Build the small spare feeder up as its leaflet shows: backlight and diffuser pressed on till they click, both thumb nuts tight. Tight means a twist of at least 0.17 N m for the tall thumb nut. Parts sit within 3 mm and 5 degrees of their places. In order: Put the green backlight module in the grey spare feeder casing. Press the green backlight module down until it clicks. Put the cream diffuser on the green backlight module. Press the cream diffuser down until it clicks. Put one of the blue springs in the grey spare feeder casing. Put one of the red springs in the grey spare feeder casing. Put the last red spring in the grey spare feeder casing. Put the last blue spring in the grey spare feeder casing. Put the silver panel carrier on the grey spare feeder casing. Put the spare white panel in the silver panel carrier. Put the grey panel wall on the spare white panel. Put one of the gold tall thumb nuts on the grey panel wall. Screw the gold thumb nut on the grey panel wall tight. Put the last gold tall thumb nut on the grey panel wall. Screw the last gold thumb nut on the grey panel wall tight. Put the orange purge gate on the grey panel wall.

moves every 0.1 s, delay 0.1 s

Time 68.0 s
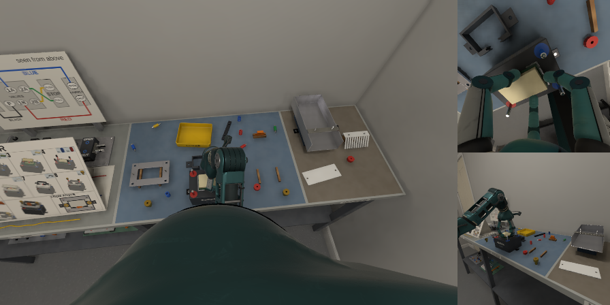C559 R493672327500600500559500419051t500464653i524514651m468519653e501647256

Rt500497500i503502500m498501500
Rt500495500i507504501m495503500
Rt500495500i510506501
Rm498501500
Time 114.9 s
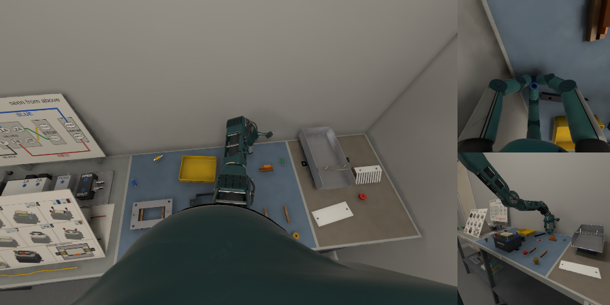C559 R521702376500600500441500419011t500486652i512507653m488507652e505629298

R500488500t500504498
R500478500
R500472500
R500479500
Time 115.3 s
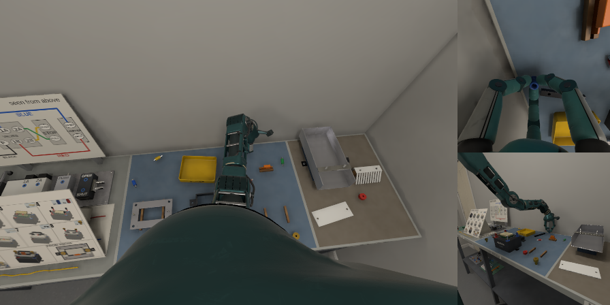C559 R521697376500600500441500419011t500486652i512507653m488507652e505630297

hold
hold
hold
R500495500508500499500
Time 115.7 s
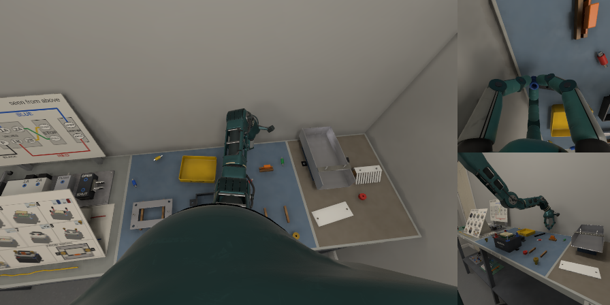C559 R521692376500600500441500419011t500486652i512507653m488507652e505630297

R500491499517500497500
R500493496524500496500
R499495496527500496500
R499497496528500496500
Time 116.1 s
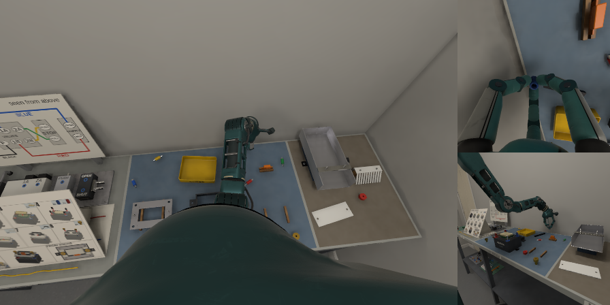C559 R521689377503598520441518421011t500486652i512507653m488507652e504637285

R500497498528500496500
R499498498526500496500m505497498
R499498499523500497500
R499497499520500497500
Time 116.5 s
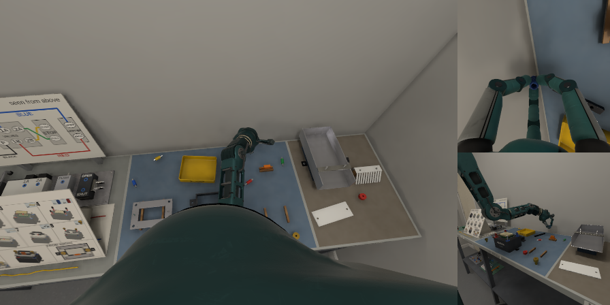C559 R522688377509583555443549435011t500486652i512507653m488507652e502644268

R499496498518500497500
R499495498517500497500
R499494499517500498500
R498495500512499499500
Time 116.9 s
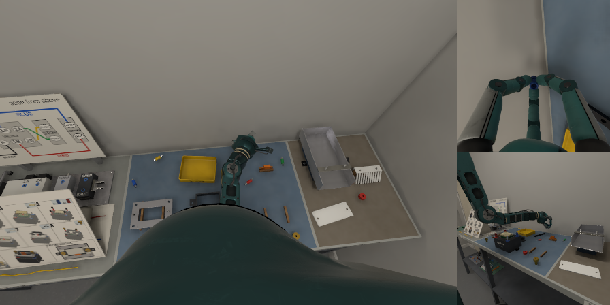C559 R522686376513566574445567450011t500486652i512507653m488507652e501646260

hold
hold
hold
hold
hold
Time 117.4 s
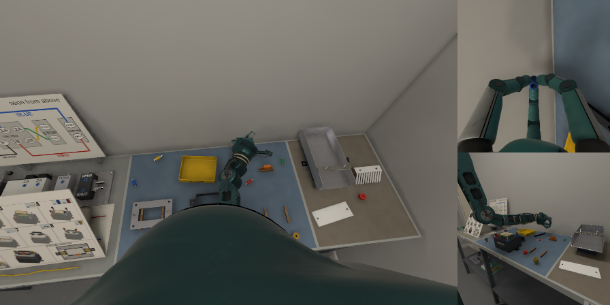C559 R521684377512557581446573457011t500486652i512507653m488507652e501646259

R501499500
hold
R500499500
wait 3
B493500500
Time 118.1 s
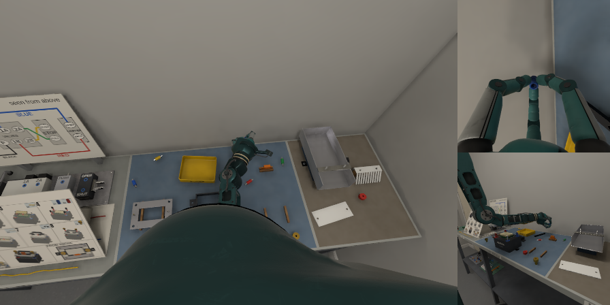C559 R521684377512557581446573457011t500486652i512507653m488507652e501646259

B481500500
B466500500
B454500501
R501496494 B444500501
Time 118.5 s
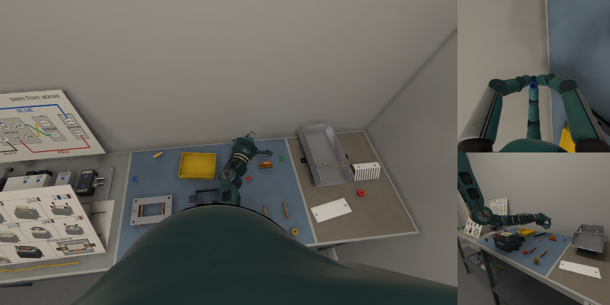C559 R521685375513558581446572456011t500486652i512507653m488507652e502646256

B438500501
B437500501
B440500501
B447500501
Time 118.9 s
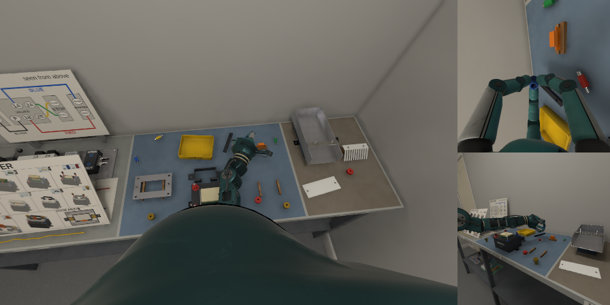C559 R521684377512557581446573457011t500486652i512507653m488507652e501646259

B457500501
B470500500
B484500500
hold
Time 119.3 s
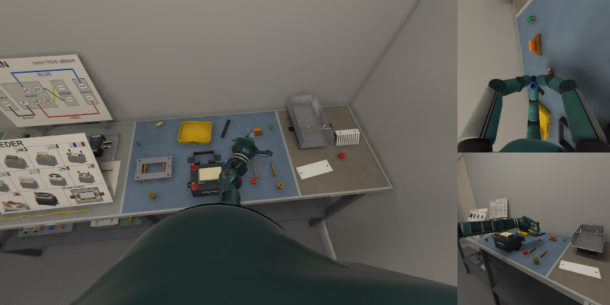C559 R521683377512557581446573457011t500486652i512507653m488507652e501646260

hold
hold
hold
hold
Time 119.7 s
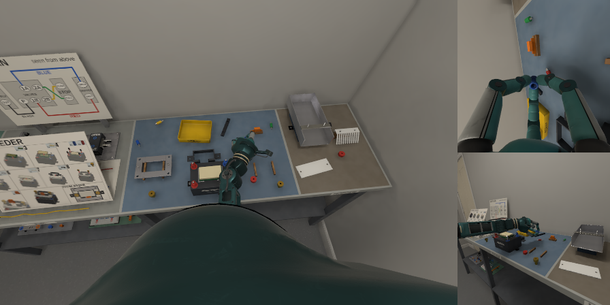C559 R521684376512558581446572457011t500486652i512507653m488507652e501646257

hold
hold
hold
R489493479498498499500
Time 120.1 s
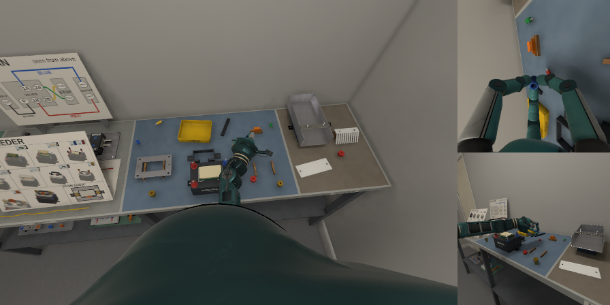C559 R521684377512557581446573457011t500486652i512507653m488507652e501646259

R479485457495497499500
R477483452492497499500
R483484464489497500500
R486487473487497500500
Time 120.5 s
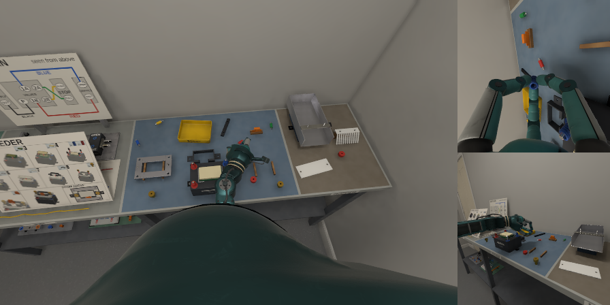C559 R515679364511562578448570451011t500486652i512507653m488507652e500647245

R486489476486497500500t500505497i494495496m505496497
R486489473480497500500i494495496m505496497
R485488468473496501500i494495496m505496497
R483490466467495501500t500505498i493495496m504496498
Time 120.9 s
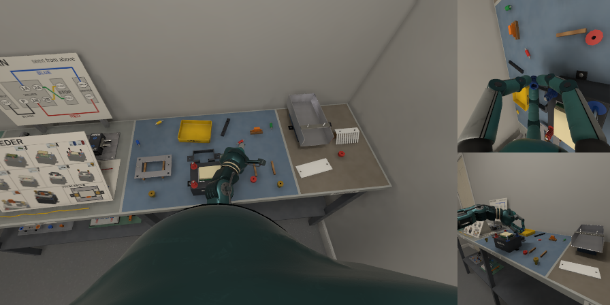C559 R509675351508577563450558436011t500486652i512507652m488507652e501647238

R484495467465495501500i493495496m504496498
R487499469464496500500i494495496m504496498
R489501471464497500500i494495497m504496498
R493500480473498500500i494495497m504496498
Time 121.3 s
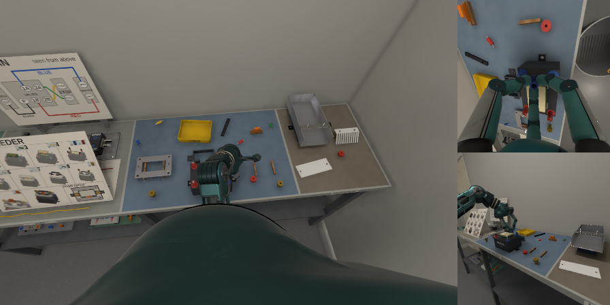C559 R503673337504597522454521414011t500486652i512507652m488507652e500647250

R497500490i494495497m504496498
R500500497496500500500i493494497m504496498
Ri493494497m504496498
Ri494494496m504496497
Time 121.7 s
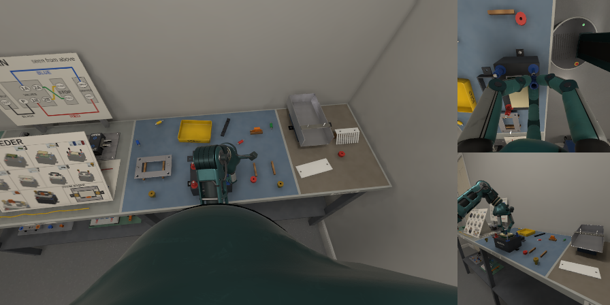C559 R501673330504600498457500410011t500486652i512507653m488507652e499646258

R501502501i494494496m504496497
R503504500i494494496m504496498
R503506499i494494496m504496498
R502506499i494494496m504496498
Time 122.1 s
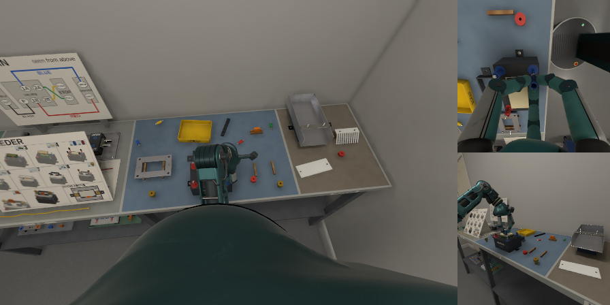C559 R501674330504600498456500410011t500486652i512507653m488507652e499646258

R501506500i494494496m504496497
R500506500i494494496m504496497
R500505500i494494497m504496498
Ri494494496m504496498
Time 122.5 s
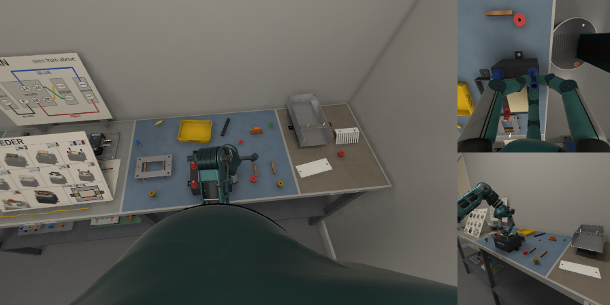C559 R502676331504600498456500410011t500486652i512507652m488507652e499647257

Ri494494496m504496498
Ri494494496m504496498
Ri494494497m504496498
Ri494494497m504496498
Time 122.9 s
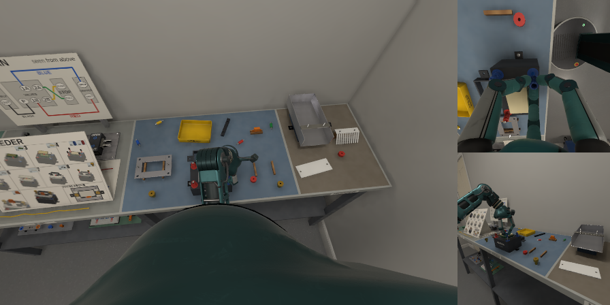C559 R502677331504600498456500410011t500486652i512507652m488507652e499647256

R500502500i494494497m504496498
R500507499i494494496m504496498
R500513499i494494496m504496498
R500515499i494494496m504496498
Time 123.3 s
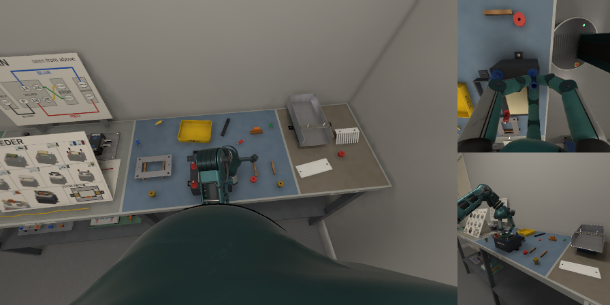C559 R502678331504600498456500410011t500486652i512507653m488507652e499647256

R500514499t500503499i496496498m503497499
R500509499t500501500i499499500m501499500
Rt500499500i501500500m499500500
Ri501501500m498501500
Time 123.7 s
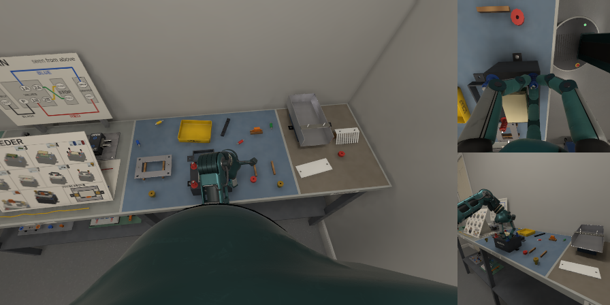C559 R502683330504600498456500410012t500485652i512507653m488507653e499647254

Rt500498499i502501499
Ri503502500m497501500
Rt500494500i506504500m494503500
hold
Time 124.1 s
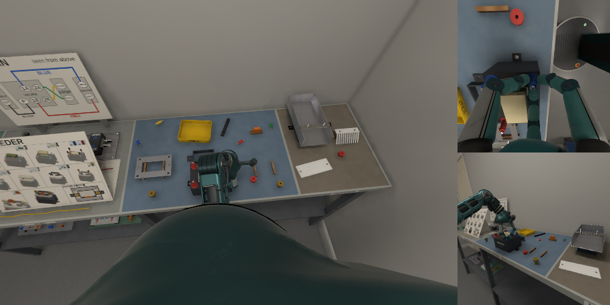C559 R502683330504600498456500410017t500483652i514508652m486508653e499647254

hold
Rt500499500
hold
hold
R500484500
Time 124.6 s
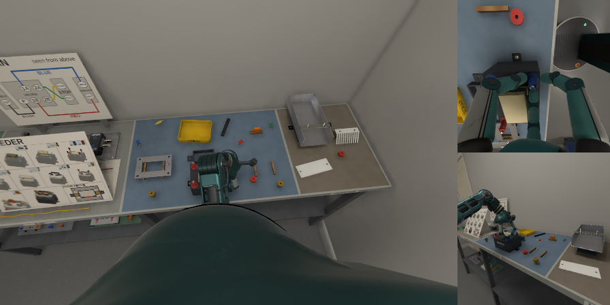C559 R502683330504600498456500410028t500478652i519511653m481511653e499647254

R498470501502501500500t500497500i502501500m497502500
R486467505511503501500t500492500i507504500m493504500
R472474509521506503500t500487500i512507500m488507500
R460479511528507506500t500484500i515508500m486508500
